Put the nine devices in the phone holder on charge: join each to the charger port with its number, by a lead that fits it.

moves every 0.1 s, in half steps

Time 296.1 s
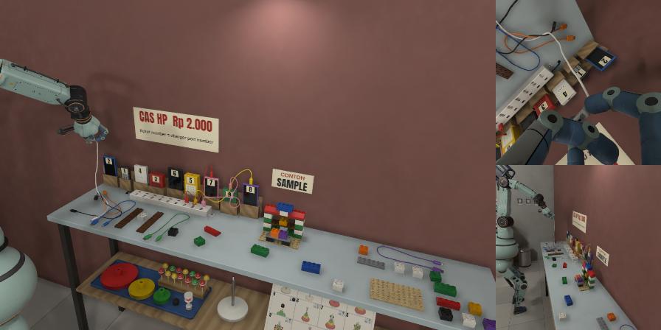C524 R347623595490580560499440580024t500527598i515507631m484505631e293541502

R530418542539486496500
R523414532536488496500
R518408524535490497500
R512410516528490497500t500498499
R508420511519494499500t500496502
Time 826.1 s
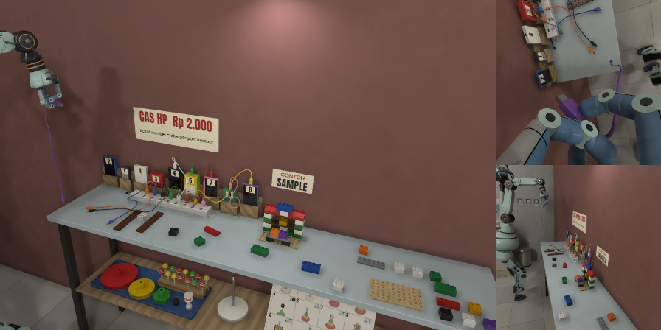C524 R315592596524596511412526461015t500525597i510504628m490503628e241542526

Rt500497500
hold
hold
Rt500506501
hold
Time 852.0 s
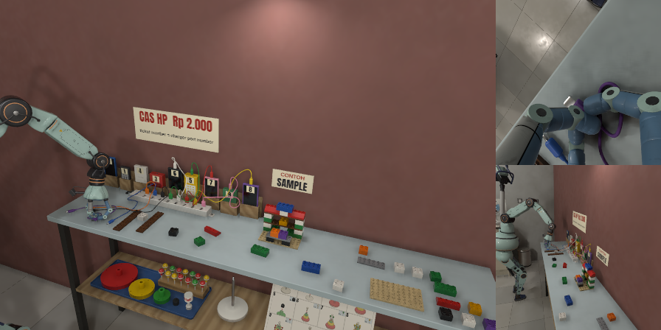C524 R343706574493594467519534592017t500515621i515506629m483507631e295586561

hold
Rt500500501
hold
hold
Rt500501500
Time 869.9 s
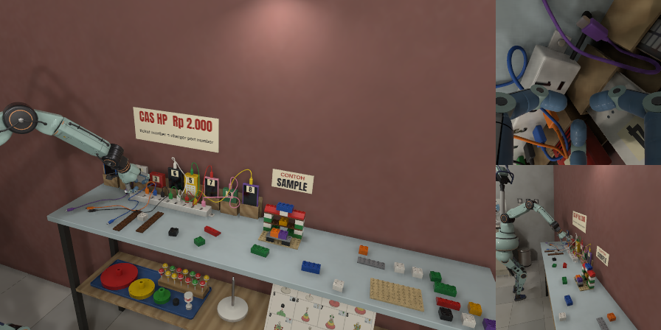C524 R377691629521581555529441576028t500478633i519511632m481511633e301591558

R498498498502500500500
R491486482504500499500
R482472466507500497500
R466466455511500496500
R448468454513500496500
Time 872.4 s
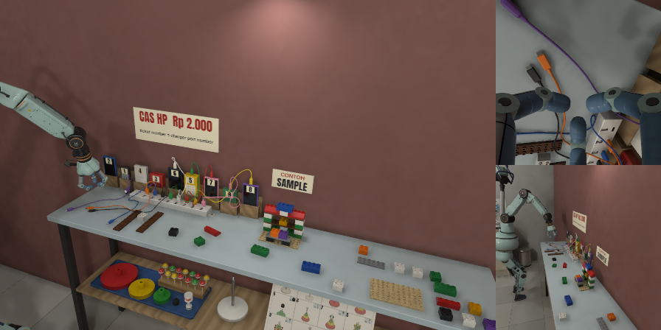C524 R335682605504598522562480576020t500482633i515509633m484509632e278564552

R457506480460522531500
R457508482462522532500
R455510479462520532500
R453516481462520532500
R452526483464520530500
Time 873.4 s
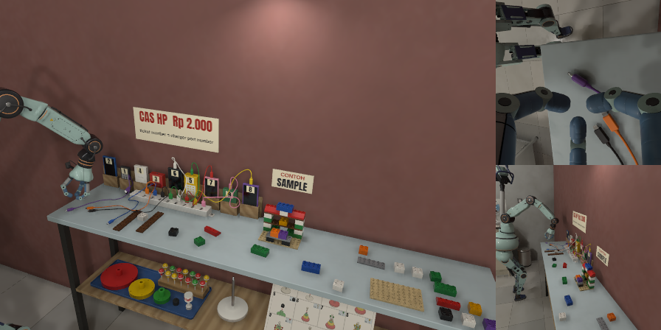C524 R315692596466591478576541551020t500482633i515509633m484509632e285580565

hold
hold
Rt500506502
Rt500504504
Rt500510498
Rt500512494
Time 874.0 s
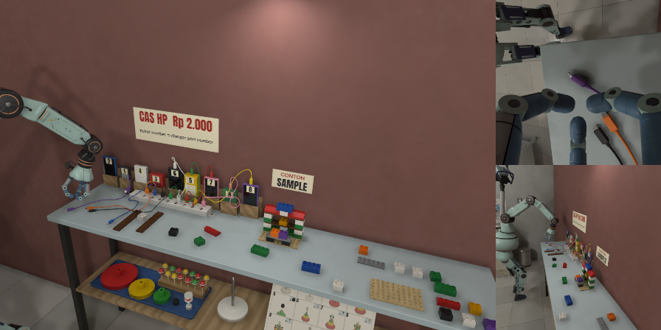C524 R315692596466591478576540551015t500489634i515509633m484509632e286580565

Rt500512494
Rt500511493
Rt500511493
Rt500510492
Rt500510492
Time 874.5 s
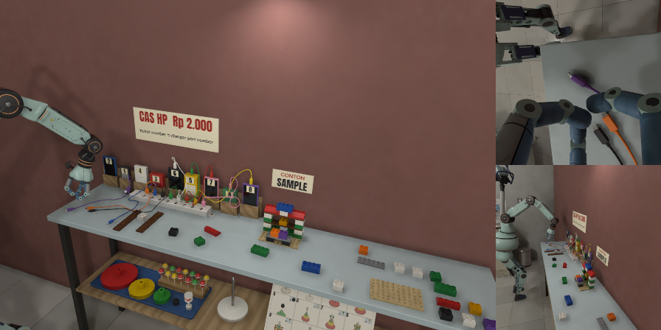C524 R315692596466591478576540551012t500507623i515509633m484509632e286580565

Rt500509491
Rt500509491
Rt500508491
R498502498t500508490
R485516493498496500500t500507490
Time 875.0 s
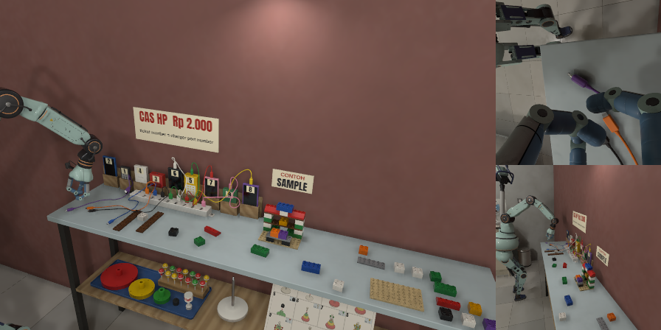C524 R315692596466591478576540551021t500520609i515509633m484509632e285580565

R472532487498492500500t500507491
R468542486500492500500t500506492
R474542489500492500500t500504494
R483538491t500502497
R492532497t500501500
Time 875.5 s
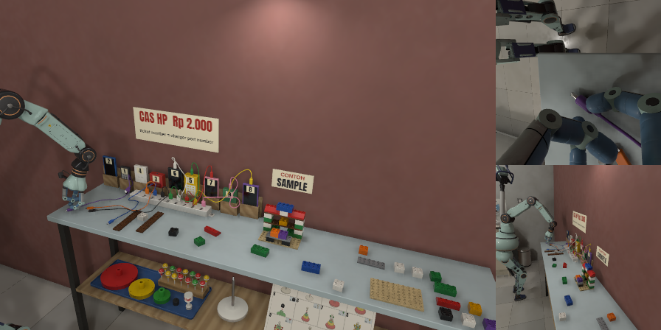C524 R309703593468591475572541556026t500527599i515509633m484509632e284582568

R496526497
R498520500t500501501
R498510500t500500498
hold
hold
R498498498
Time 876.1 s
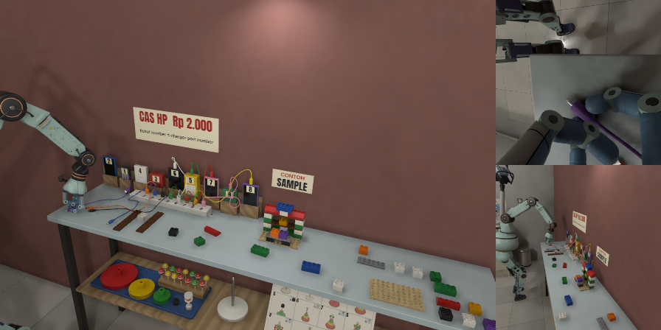C524 R308706593468591475572541556026t500527598i515509632m484508632e285584569

R498496498500502500500
hold
Rt500500501
Rt500500502
hold
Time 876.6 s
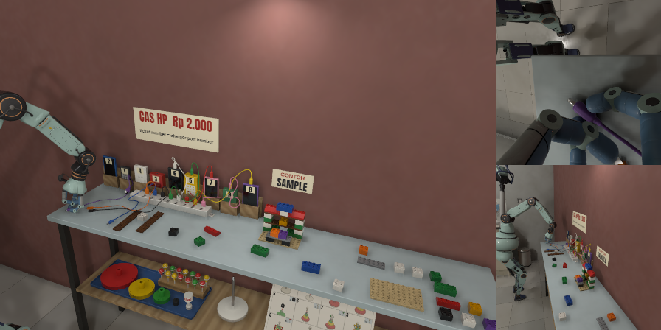C524 R308706592468591475573541555026t500527599i515509633m484509632e285583568

Ri496498501m504498501
Rt500500498
Ri493496495m507496495
Ri493496495m507496495
Ri493496495m507496495
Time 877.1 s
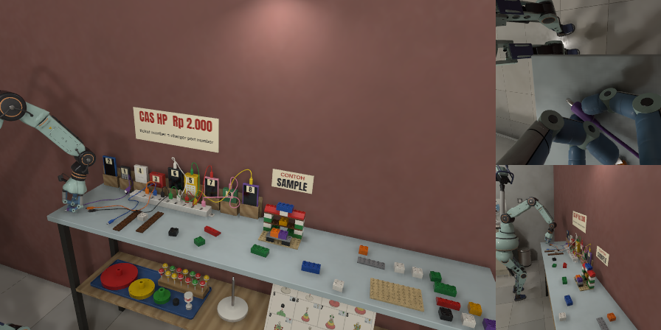C524 R308706592468591475573541555020t500527598i512506632m487505631e285583568

Ri492497494m508499494
Rt500500501i492498495m509500495
hold
Rt500500502i492500495
hold
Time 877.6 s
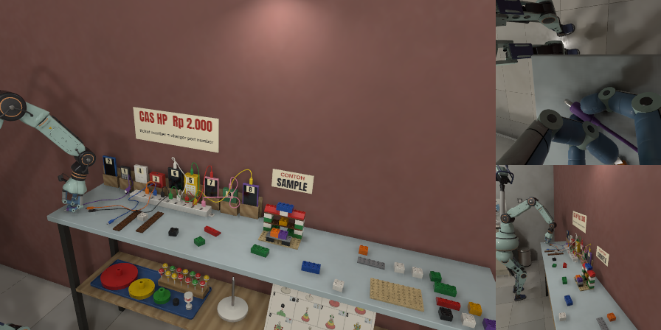C524 R308706592468591475573541555020t500527599i513504631m488505631e285583568

hold
R494490501496500491500
R487482502489500484500
R486482501484500477500
R486486501481500472500
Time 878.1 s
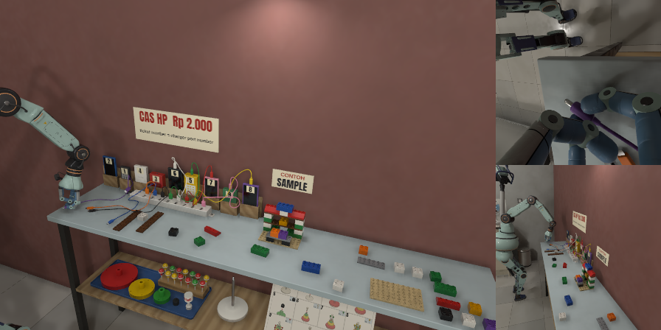C524 R306702592480592467578535552020t500527600i513505631m488505631e280580570

R487488502483500468500
R487490502486500467500
R486492501488500465500
R485496503490498466500
R487496504492498466500
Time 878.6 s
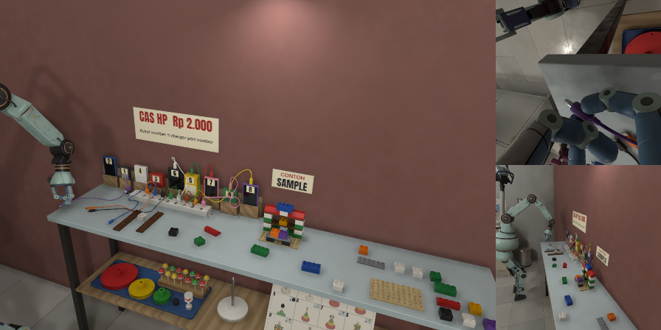C524 R303700593509590457586515549020t500527600i513505631m488505631e269576573

R487496504496498465500
R486496501499498463500
R486496501503496464500
R485496503507496465500
R485498503510496465500
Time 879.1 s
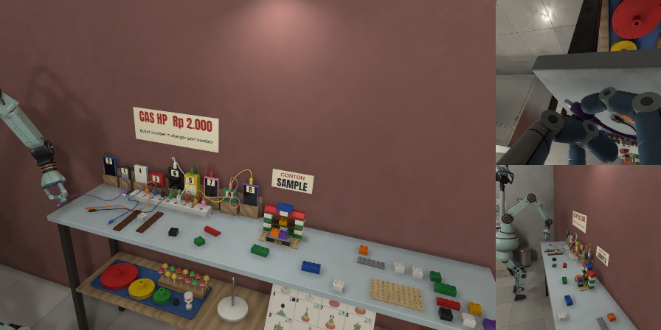C524 R301699593539583460584485551020t500527600i513505631m488505631e259574576

R486500501514494468500
R485500503518494471500
R483498505523496474500
R483498505527496476500
R484498507530496481500
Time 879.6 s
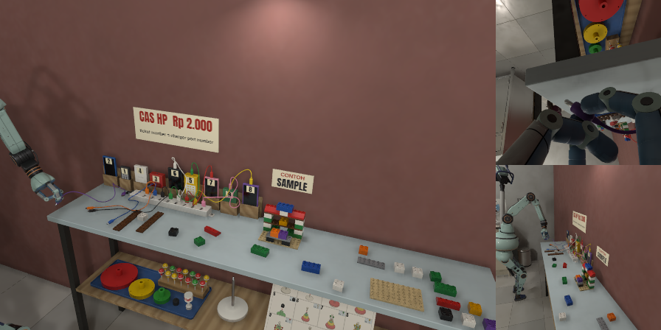C524 R297699595560577478575455549020t500527600i513505631m488505631e251571576

R486498510533496486500
R486498512534498490500
R485500514536500494500
R487498516536502501500
R487498516536504505500
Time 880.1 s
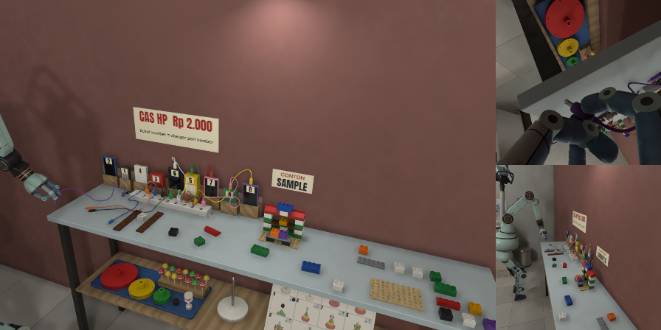C524 R293698599564576503572438531020t500527600i513505631m488505631e247567573

R487498518533504506500
R486500520529502507500
R492500513517502505500
hold
R500500500502500500500
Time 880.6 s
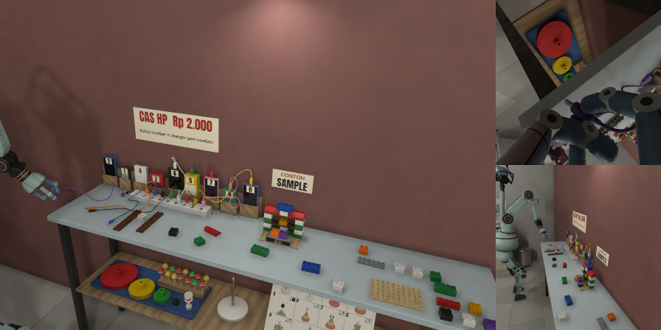C524 R291698603561578515575437519020t500527600i513505631m488505631e247566571

hold
hold
hold
R497500485488496500500
R495500471476492500500
R493498460463488503500
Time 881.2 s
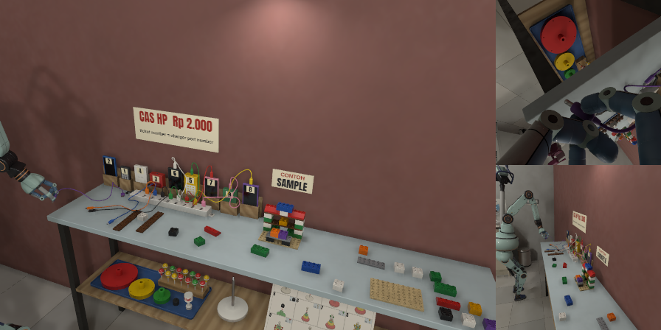C524 R290698599561579510574439527020t500527600i513505631m488505631e247565570

R492498456456488506500
R494498454455486512500
R494498456456486518500
R493498460459488525500
R495498462464488530500
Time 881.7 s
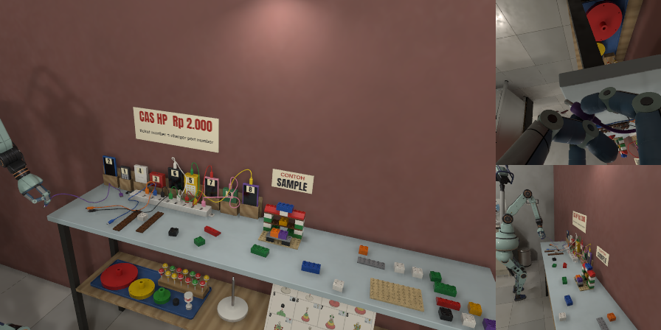C524 R288698587550585485575465556020t500527600i513505631m488505631e248563567

R496498465471488533500
R496496465475488536500
R497498463481490539500
R497500463488490543500
R499502463496490544500
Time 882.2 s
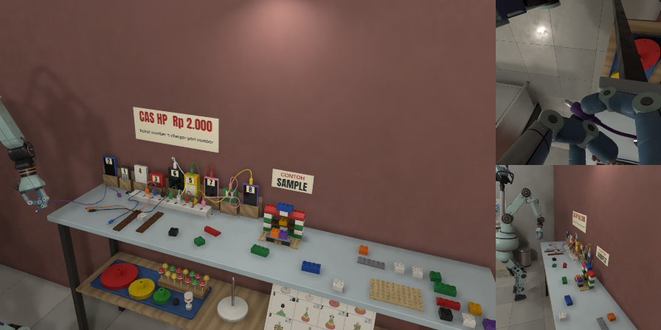C524 R286697577522593471574504568020t500527600i513505631m488505631e255560562

R499502461500492545500
R498504457506494542500
R498506455511496539500
R499506459513498531500
R500506467510500522500
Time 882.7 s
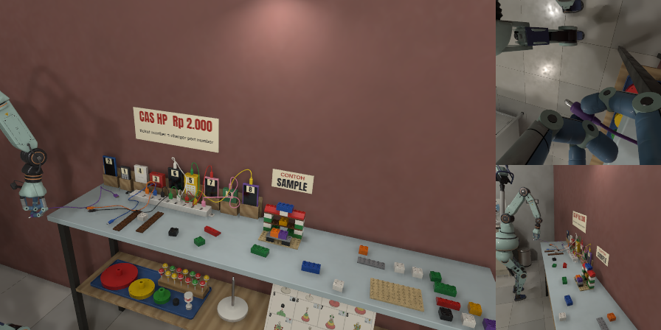C524 R285699566488597478565524572020t500527600i513505631m488505631e265559555

R499504482506500511500
R499500494
hold
hold
hold
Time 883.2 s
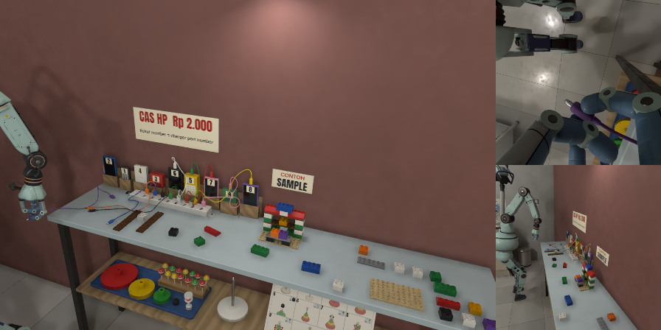C524 R284699563484597481564525573020t500527600i513505631m488505631e267559553

hold
hold
hold
hold
R498488510504498499500
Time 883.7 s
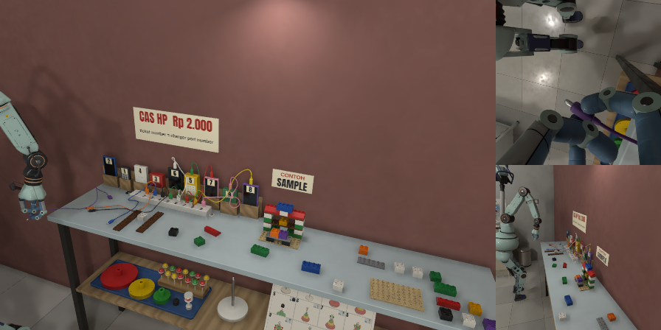C524 R284699563484597481564525573020t500527600i513505631m488505631e267559553

R498472522511496498500
R499456536519494497500
R501446549527494497500
R503438560533494496500
R508434569540492495500
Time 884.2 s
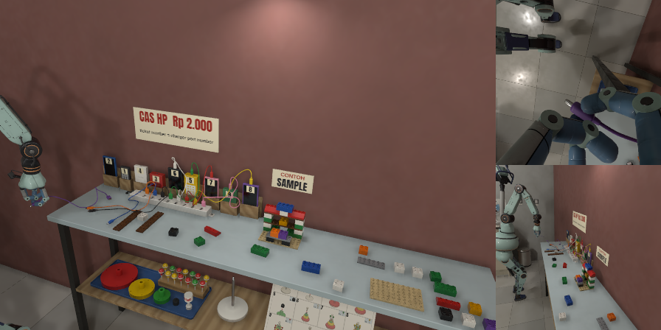C524 R285687575487599499561508579020t500527600i513505631m488505631e258551544

R513434574542490494500
R518436577542490492500
R524440578542490492500
R528446578541490489500
R534448581541490487500
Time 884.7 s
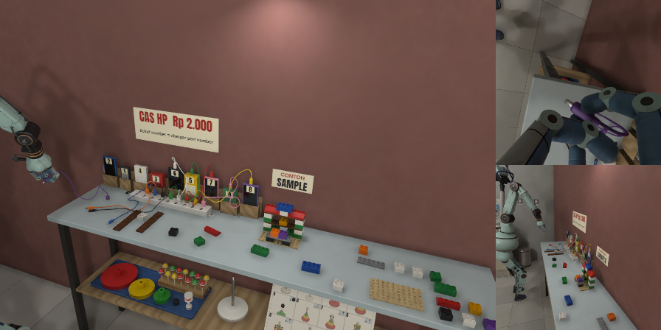C524 R290671596493593535552473581020t500527600i513505631m488505631e251546536

R538450580539490485500
R547454576536492480500
R556458571533496478500
R563464569531498477500
R569470566527498476500
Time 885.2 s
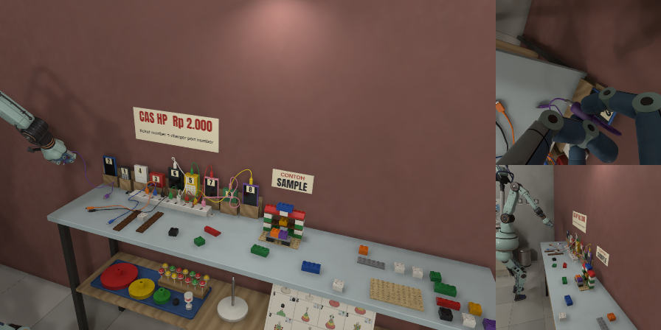C524 R304658618506578562540441570020t500527600i513505631m488505631e254548538

R576482563522500478500
R580494562518502477500
R582502560516504479500
R585506558514504478500
R586512552512506482500
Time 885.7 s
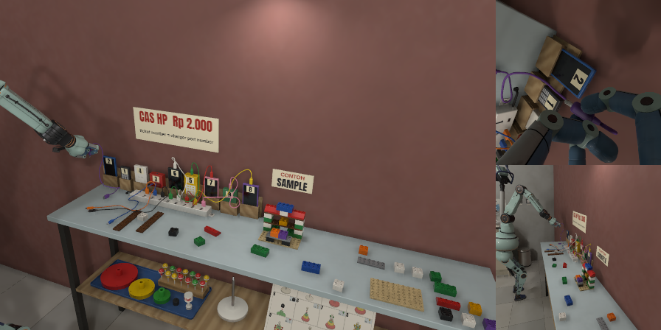C524 R326656635520565573527424559020t500527600i513505631m488505631e265555548

R585516546509506485500
R575518536506506489500
R560518527505504493500
R545518519
R532514514502502498500
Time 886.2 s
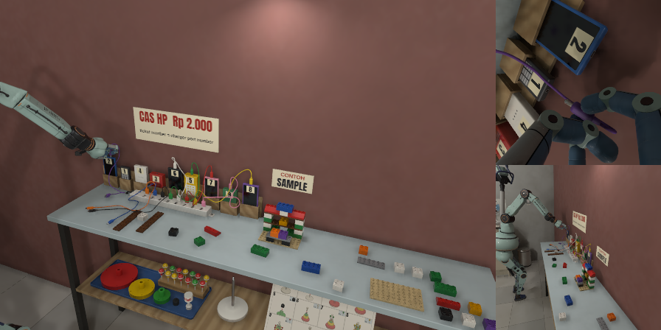C524 R344660644528559576522419555020t500527600i513505631m488505631e276565555

R517508507
R506504503500502498500
hold
hold
hold
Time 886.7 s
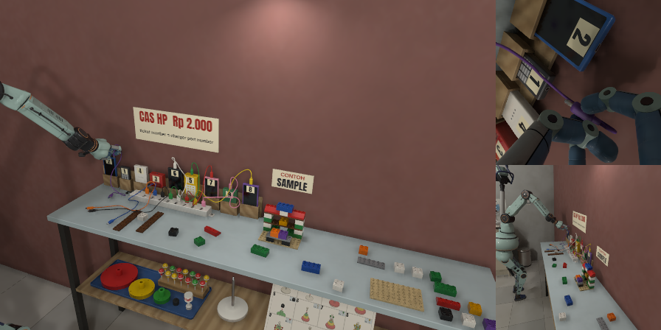C524 R346661645530558576522419554020t500527600i513505631m488505631e277566556

hold
hold
hold
hold
hold
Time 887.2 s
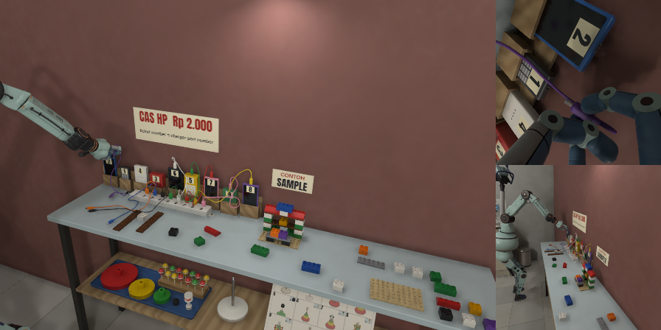C524 R346661645530558576522419554020t500527600i513505631m488505631e277566556

hold
hold
hold
hold
R517502495499500494500
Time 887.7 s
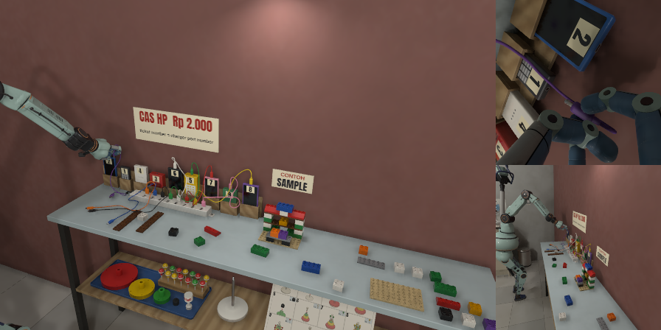C524 R346661645530558576522419554020t500527600i513505631m488505631e277566556

R534504492498500487500
R544508494497500483500
R545510498498500479500
R538512501497500481500
R530508502498500487500
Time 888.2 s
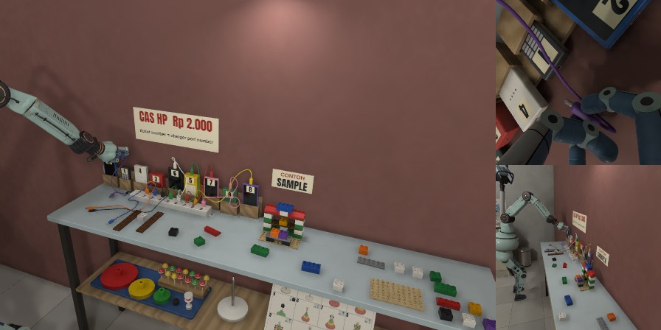C524 R357663644538555575509418556020t500527600i513505631m488505631e282570558

R518504501499500494500
hold
R500500500
hold
R500502502502500500500
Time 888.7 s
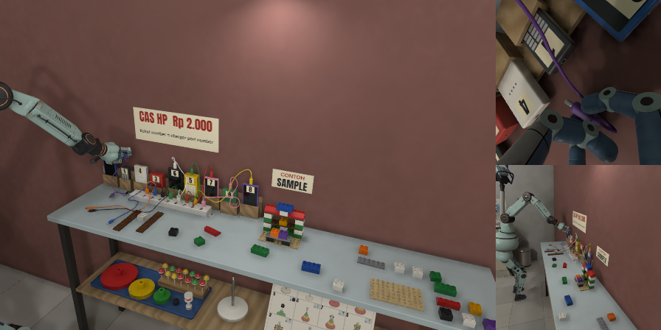C524 R359664644539554574507418556020t500527600i513505631m488505631e283572558

R500504512508500503500
R500510522515500509500
R496518522518498512500
R491522515520498512500
R488524508518498512500
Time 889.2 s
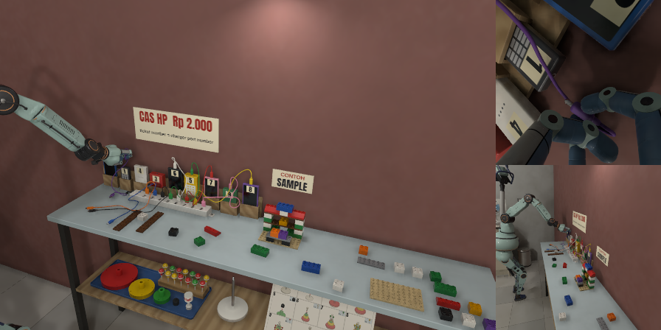C524 R358667649535547581513412545020t500527600i513505631m488505631e286576561

R489522506515498509500
R493514503
R498504502504500501500
hold
hold
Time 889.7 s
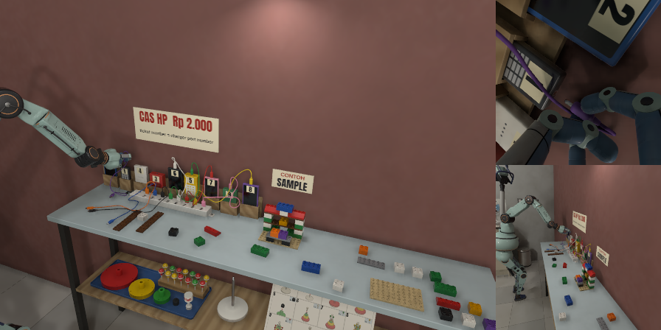C524 R356670650533542585516409539020t500527600i513505631m488505631e288579562

hold
R498508498502500498500
R498514498505500497500
R500514498
R500510500
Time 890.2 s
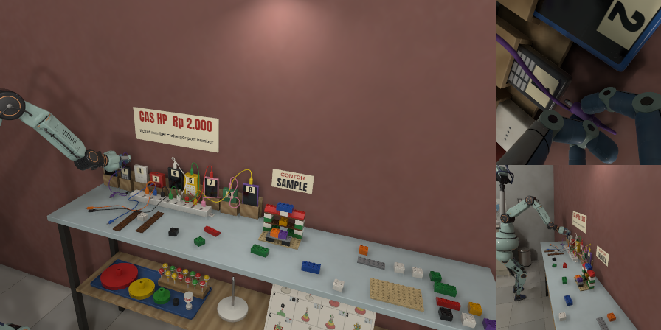C524 R356672649533540585515408537020t500527600i513505631m488505631e289581562

R500508500
R500508500
R500506500
hold
hold
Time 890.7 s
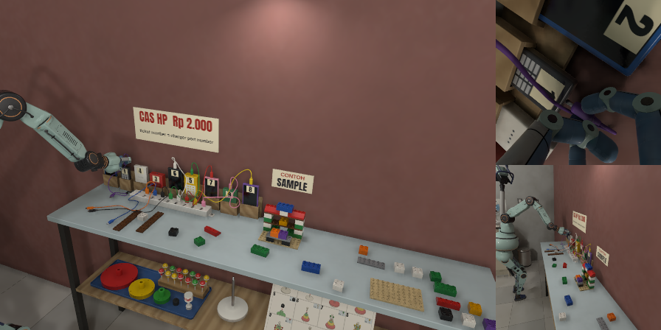C524 R356674649533540585515408537020t500527600i513505631m488505631e290582563

hold
R500506500
R500508500498500502500
R498508500489500506500
R498504500478500508500
